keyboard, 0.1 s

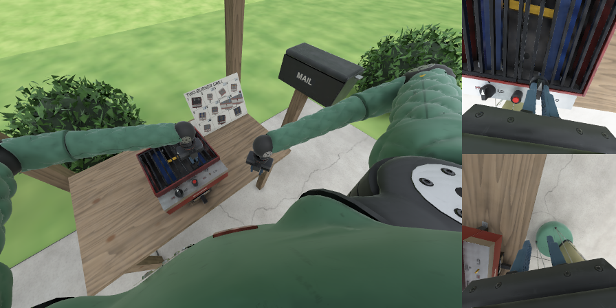R 128 686 360, 0 100 0, 91 0 -41, 32. L -186 666 413, -1 100 1, 83 0 56, 11. Base. Head -21 56. Camera 892, 0 83 56, 100 0 0

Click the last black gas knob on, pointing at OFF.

L> d19 f1 s12 x11
